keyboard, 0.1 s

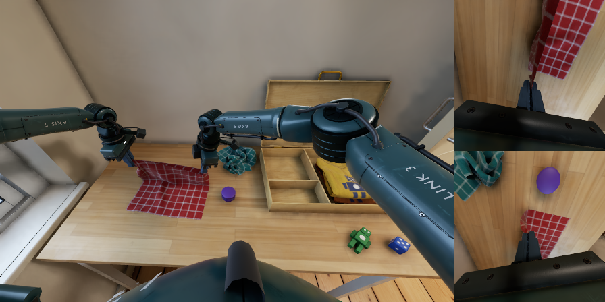R -83 457 410, -20 98 5, 30 11 -95, 1. L -356 453 438, 1 100 7, -8 7 -99, 2. Base. Head 4 42. Camera 1320, 0 67 74, 100 0 0

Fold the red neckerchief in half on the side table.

R> a2 f4 s7 x1 L> a2 f4 s6 i1 x2
